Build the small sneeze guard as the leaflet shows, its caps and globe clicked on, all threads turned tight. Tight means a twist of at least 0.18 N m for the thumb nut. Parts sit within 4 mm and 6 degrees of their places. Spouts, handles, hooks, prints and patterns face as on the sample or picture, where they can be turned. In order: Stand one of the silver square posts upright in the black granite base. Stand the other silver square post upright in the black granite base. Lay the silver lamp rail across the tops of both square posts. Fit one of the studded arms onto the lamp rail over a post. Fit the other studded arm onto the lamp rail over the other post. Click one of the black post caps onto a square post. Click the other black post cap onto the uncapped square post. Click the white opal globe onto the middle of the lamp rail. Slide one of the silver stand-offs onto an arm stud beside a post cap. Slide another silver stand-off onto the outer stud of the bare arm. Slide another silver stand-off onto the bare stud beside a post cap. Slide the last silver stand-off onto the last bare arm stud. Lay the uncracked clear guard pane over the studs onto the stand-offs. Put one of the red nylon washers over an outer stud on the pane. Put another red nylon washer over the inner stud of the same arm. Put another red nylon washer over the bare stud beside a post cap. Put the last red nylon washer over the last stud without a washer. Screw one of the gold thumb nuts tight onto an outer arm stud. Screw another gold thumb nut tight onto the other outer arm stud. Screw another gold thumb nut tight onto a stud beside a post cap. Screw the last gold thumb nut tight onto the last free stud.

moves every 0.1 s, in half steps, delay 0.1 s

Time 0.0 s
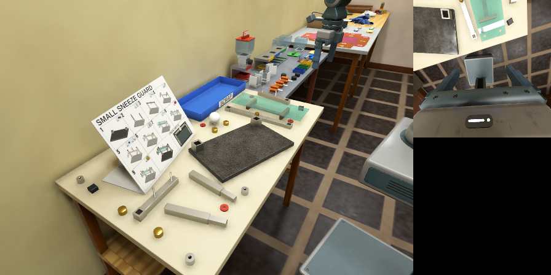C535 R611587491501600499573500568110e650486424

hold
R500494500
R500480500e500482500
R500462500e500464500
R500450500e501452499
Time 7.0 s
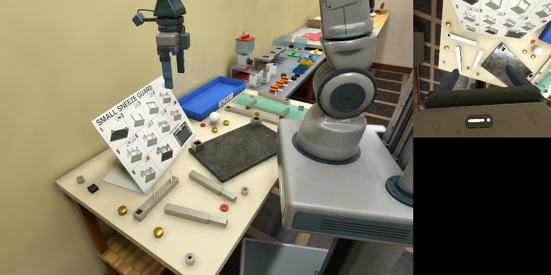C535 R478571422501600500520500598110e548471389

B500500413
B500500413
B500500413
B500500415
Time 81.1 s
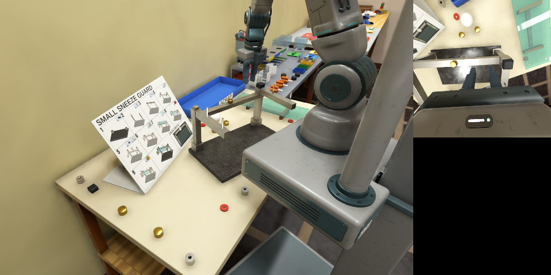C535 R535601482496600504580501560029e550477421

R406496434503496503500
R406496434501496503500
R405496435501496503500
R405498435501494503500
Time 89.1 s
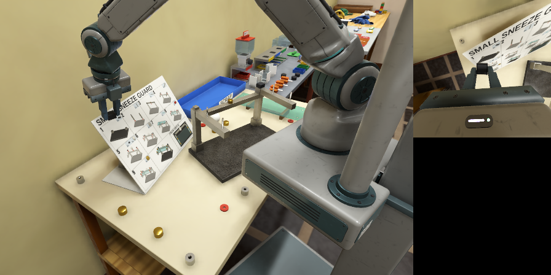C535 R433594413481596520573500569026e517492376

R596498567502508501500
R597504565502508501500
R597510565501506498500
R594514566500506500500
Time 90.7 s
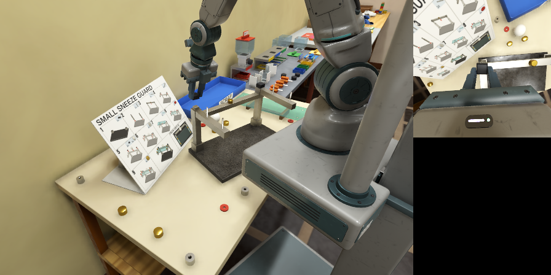C535 R488599451483596523582500557026e539476397

R506532496504484501500
R506536496504484501500
R503530497502490501500
R501524498
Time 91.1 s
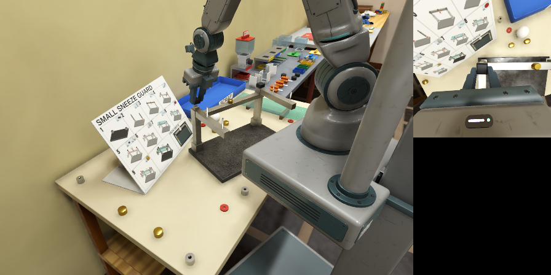C535 R489604450481595524577500564026e538477400

R500518500500498500500
R502512501
hold
hold
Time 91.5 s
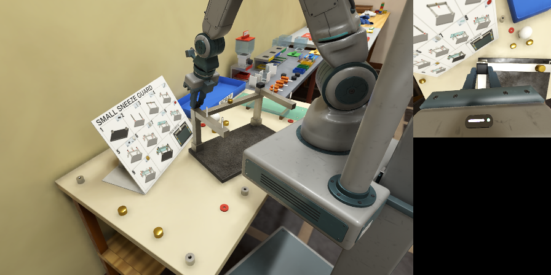C535 R489608449480595523575500566026e536478402

hold
R499504502
R499512502
R499516502
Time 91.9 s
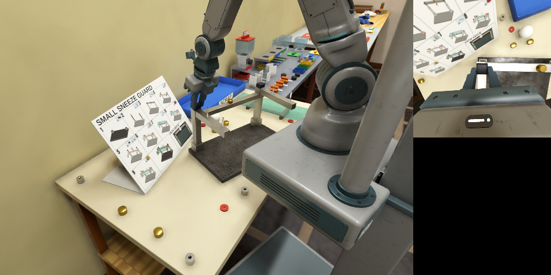C535 R489609450480595523576500566026e535479403

R502522501
R502528501
R502534501
hold
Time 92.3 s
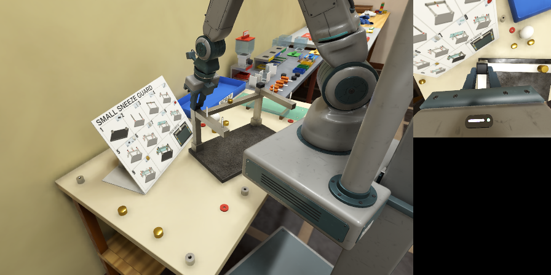C535 R489609450478595524576501565026e535479404

hold
hold
R504526501
R504516501
R502506501
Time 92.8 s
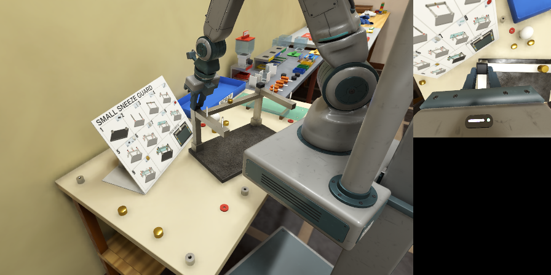C535 R489609450478594524576501565026e536479403

R502498501
R502496501
hold
hold
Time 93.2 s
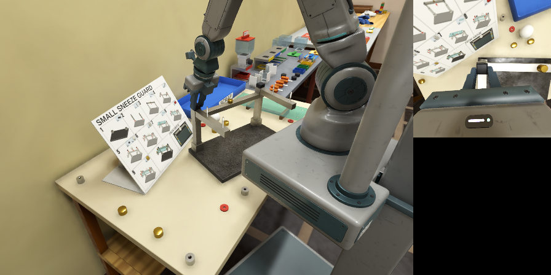C535 R489609450480595523576500565026e536479403

R502496501503500499516
hold
hold
R500502500500498500500
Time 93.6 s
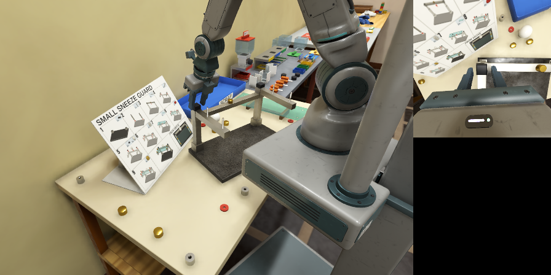C535 R489608450480595524576500565042e536479402

R500502500
hold
hold
hold
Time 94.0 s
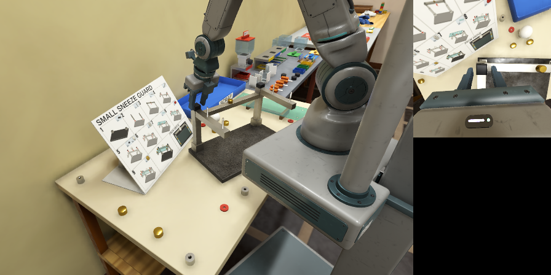C535 R489608450480595523576500566042e536478402

hold
R500500500
R500496500
R502472505
R505450515498500499526
R514448542495500496500
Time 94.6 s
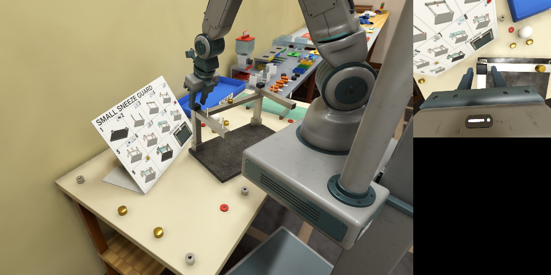C535 R489605450480595523575500566042e540476401

R521468573492500493500e510498530
R523506590489500489500e483518556
R525542591489500489500e462534575
R526566587491500490500
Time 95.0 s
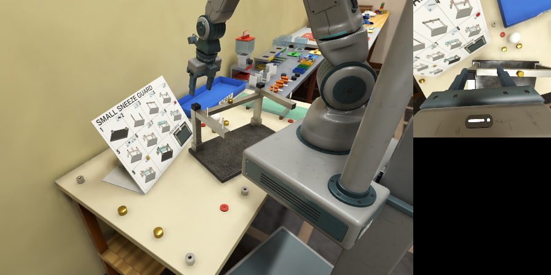C535 R493601465485597517575500566068e538479411

R524572582490500492500
R523572580490500492500
R524572582492500493500
R524572582492500493500
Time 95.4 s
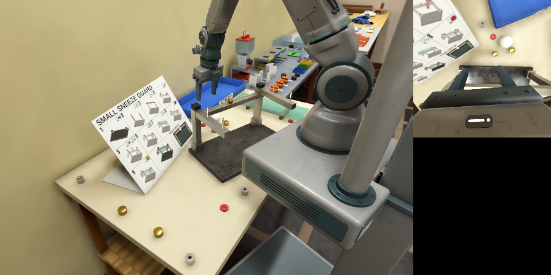C535 R498614480491599511575500566068e532487425

R524572582492500493500
R523570580490500492500
R524568578490500492500
R520558565494502493500
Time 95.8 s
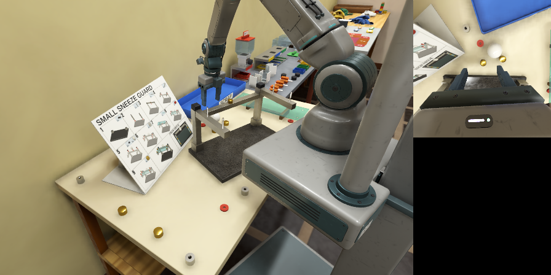C535 R503629496496600504575500566068e527502442

R515542549495500496500
R509524527
R503510514
R500504504
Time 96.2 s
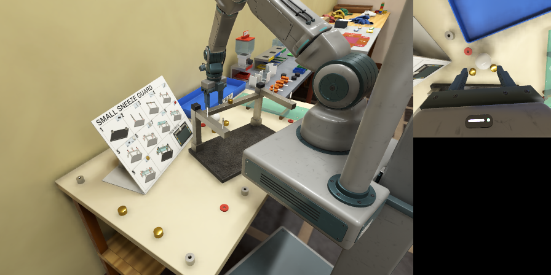C535 R506638507500600500575500566068e526513452

hold
hold
hold
R503518499
R504536495
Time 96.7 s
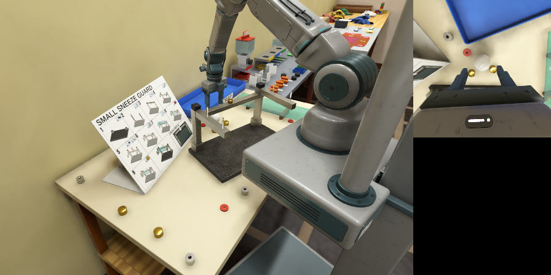C535 R506639508500600500575500566068e526514453

R504548495
R503548497
R502548501501502498500
R502548501
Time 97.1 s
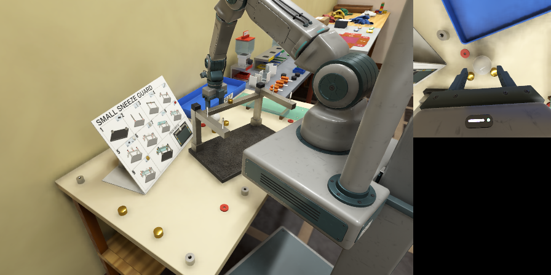C535 R507649507500600500575500566068e525521456

R500544500500500500500
R500538500
R500522500
hold
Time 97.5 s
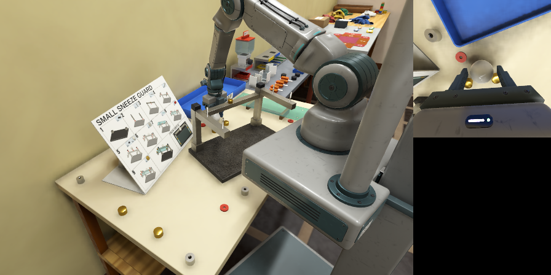C535 R507657507500600500576500565068e524526459

R500500500
R500500500500500500460
R500500500500500500460
R500500500500500500460
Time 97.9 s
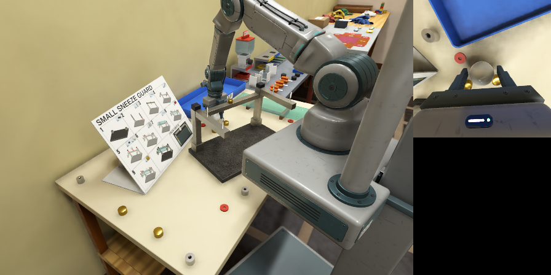C535 R507658507500600500576500565052e524526459

R500500500500500500490
R500500500500500500490
R500500500500500500490
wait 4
R496478500
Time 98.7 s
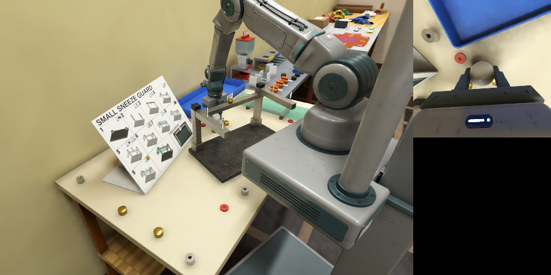C535 R507658507500600500576500565050e524526459

R493454502
R495426496
R503410486
R510400474e512420451
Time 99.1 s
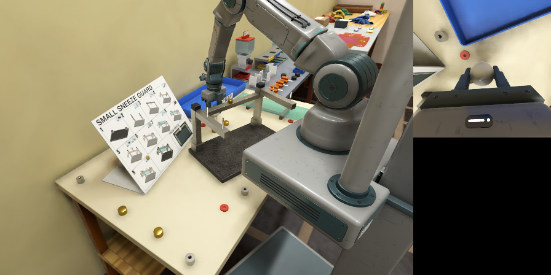C535 R506647506500600500576500565050e524520456

R516400459
R520402448
R522406442
R524410437
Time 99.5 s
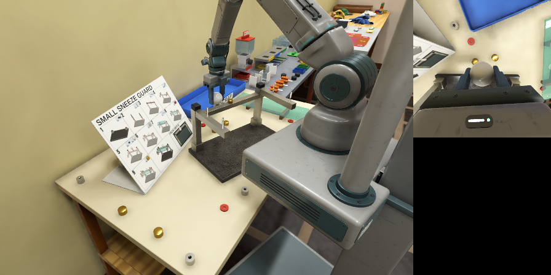C535 R509627498500600501576500565050e528503445

R525414435
R526414433
R524416437
R520430448
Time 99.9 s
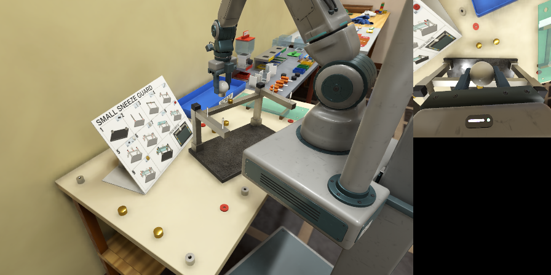C535 R515606483500600501576500565050e539484426

R515450461
R509472478
R504486489
hold
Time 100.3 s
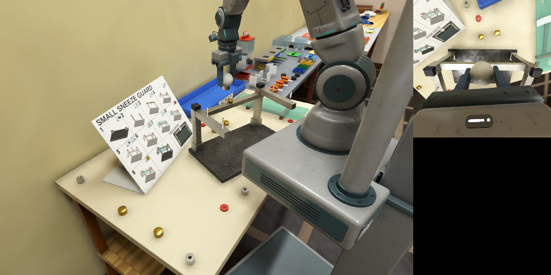C535 R517599477500600500576500565050e544479420

R500498500
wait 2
R508514490
R517530483
R521540478
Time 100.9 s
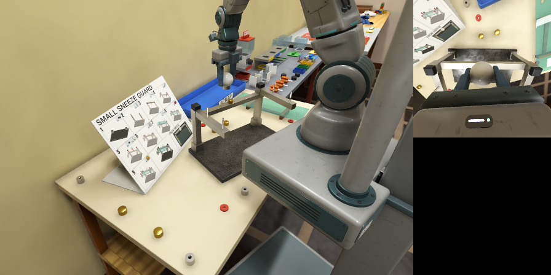C535 R518601476500600500576500565050e544479420

R520540482
R511534489
R504526495
R500520500
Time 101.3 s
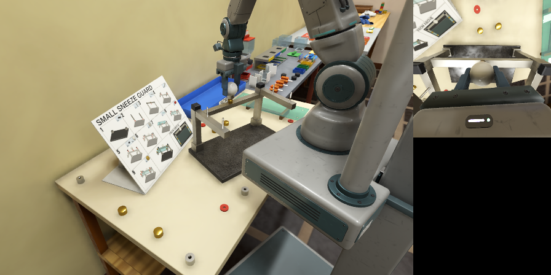C535 R521608473500600500576500565050e543480422

R500516500
hold
hold
hold
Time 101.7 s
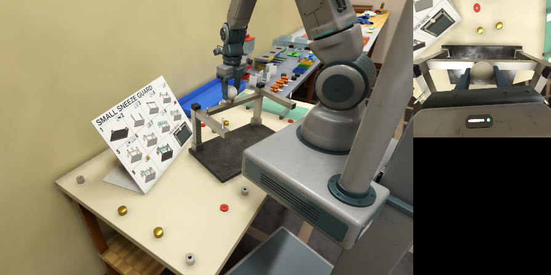C535 R521611473500600500576500565050e542481424

R500508500
R500516500
R500520500
R502520501
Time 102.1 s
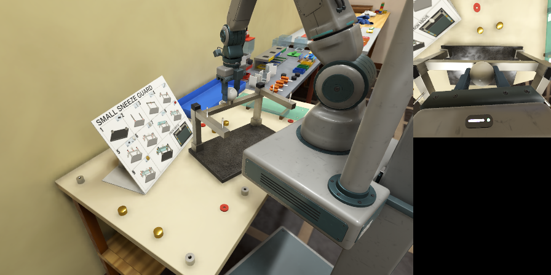C535 R521612473500600500576500565050e541482425

R502526501
R502534501
hold
hold
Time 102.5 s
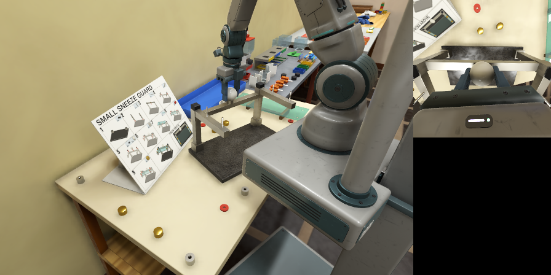C535 R521612473499600500576500565050e541482426

R503524499
R503514499
R503504499
R503496499
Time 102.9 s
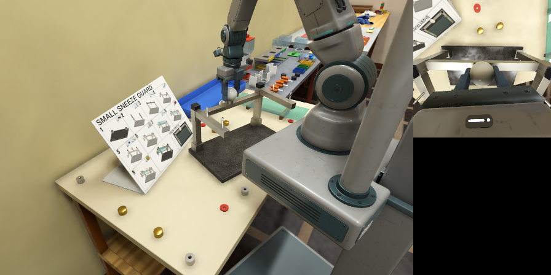C535 R521612473499600501576500565050e542482425

R502494501
hold
hold
R500494500501500498518
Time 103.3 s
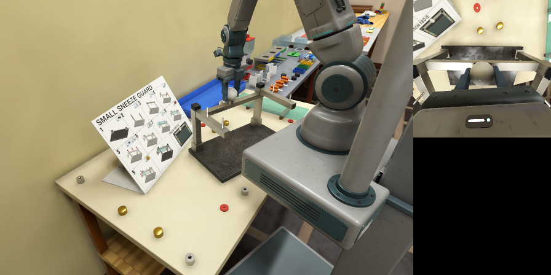C535 R521612473500600500576500565050e542482425

hold
hold
hold
hold
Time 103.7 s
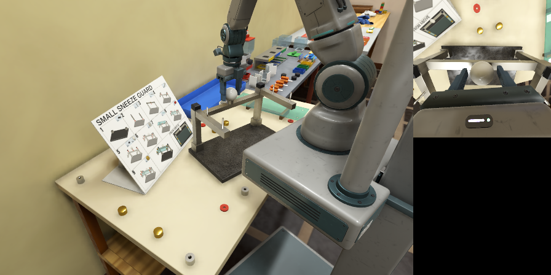C535 R521611473500600501576499565068e542481424

hold
hold
R500472500
R498444499
R492430505499492502500
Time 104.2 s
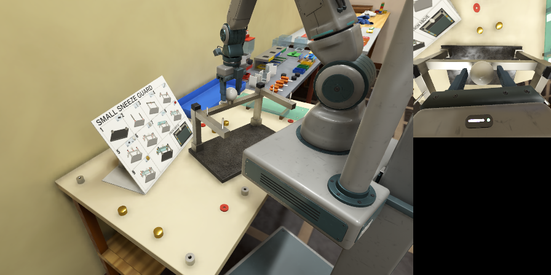C535 R521608473500600501576499565068e544479421

R482440514499480502471
R463470531499462504500e499504508
R446498541498446506500e481520533
R434516548497436507500e474532552
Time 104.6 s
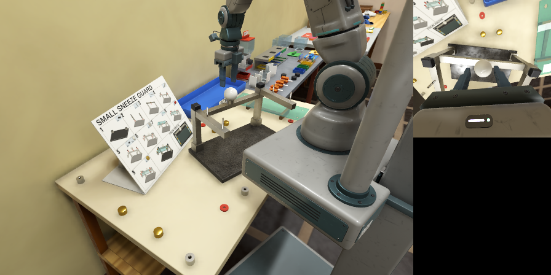C535 R516598477498600500562501578039e545479422

R433518551498434510500e478536558
R434518549498432510500
R434518549498432510500
R434518549499432508500
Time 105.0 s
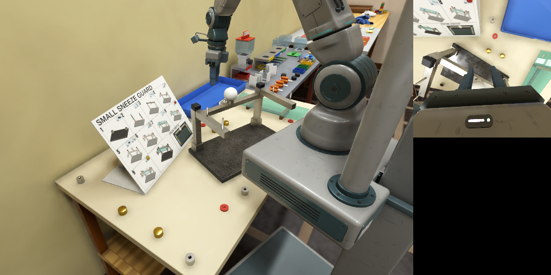C535 R504602486493600496525505597039e542485431

R434520549500432511500
R434522548500432511500
R436524548502434511500
R437528546502434511500
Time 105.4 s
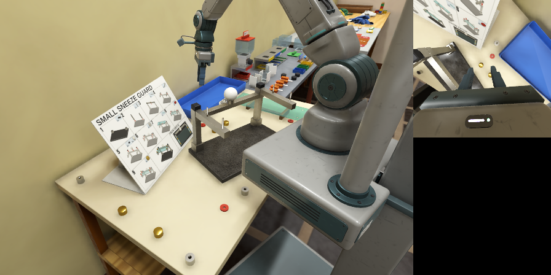C535 R488606497490599490470507595039e537498447

R440534543501436513500
R451552537502446511500
R463570529503460510500
R479588515502478507500
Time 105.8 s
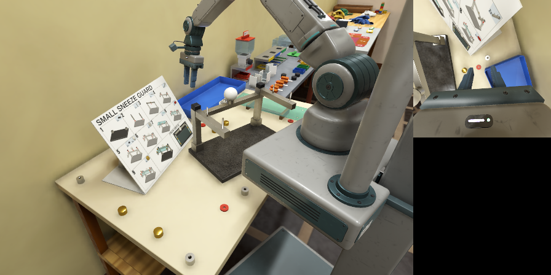C535 R477615506487598486434502575039e534513458

R492598505
R499604502
R500600500
R500586500
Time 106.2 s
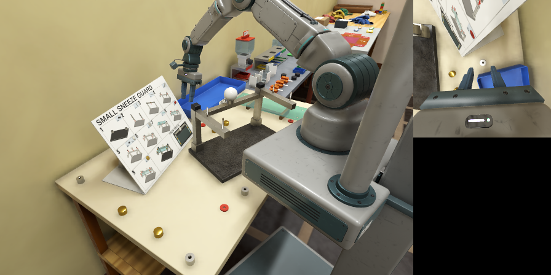C535 R475633507485598485429500570039e532523463

R500566500
R500540500
R500520500
hold
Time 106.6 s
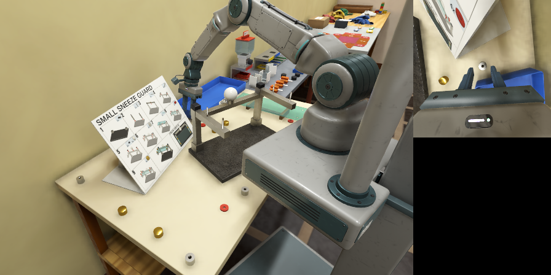C535 R475648507485598485429500571039e530533466

hold
hold
R502516501e490510498
R501534503e487526501
R501544503e493532506
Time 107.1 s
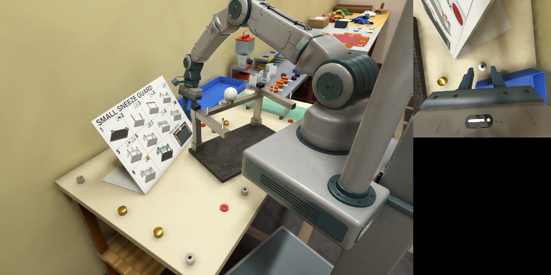C535 R476650507485598485429500571039e528535466

R499544502
R500540500
R500534500
R500520500
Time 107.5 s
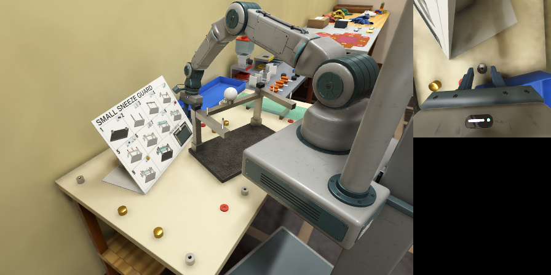C535 R475659507485598485429500571039e528542468

hold
hold
R500500500500500500461
hold
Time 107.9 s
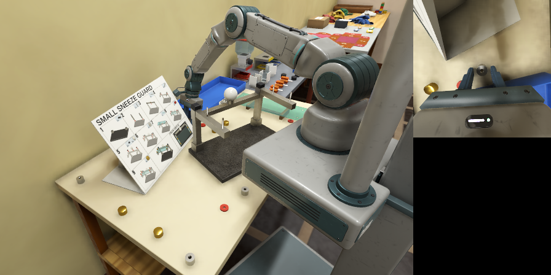C535 R475660507485598485429500571037e528543468

hold
hold
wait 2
R501472498
R500444496
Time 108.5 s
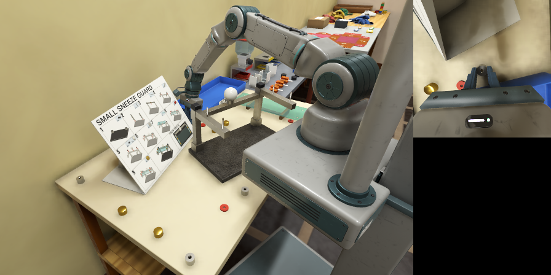C535 R476659507485598485429500571024e528541468

R499420497
R501416496
R500412500
R501412498
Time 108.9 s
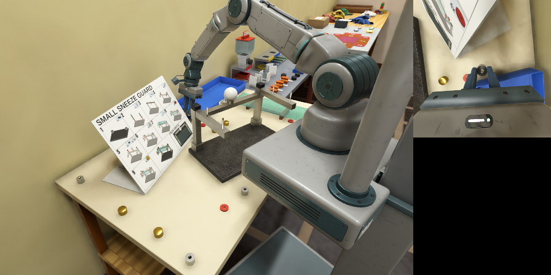C535 R475644507485598485429500571024e529532466

R500414500
R500416500
R500414500
R504414500
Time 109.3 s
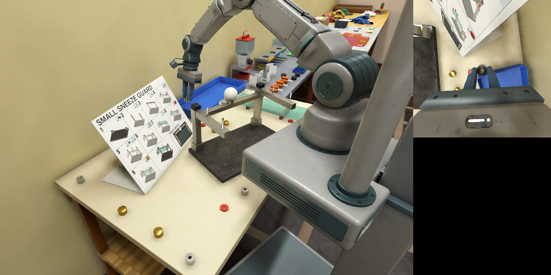C535 R475624507485598485429500571024e533518461

R519424495501508498500
R538438489501516498500e523438468
R563456481501528498500
R582470476500536500500
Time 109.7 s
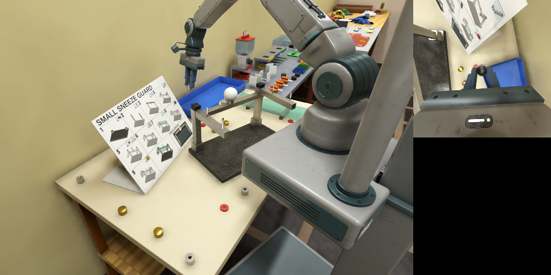C535 R481612505485598487435500576024e536509457

R594478474501540498500
R594478474501540498500
R592478473501540498500
R592480471501540498500
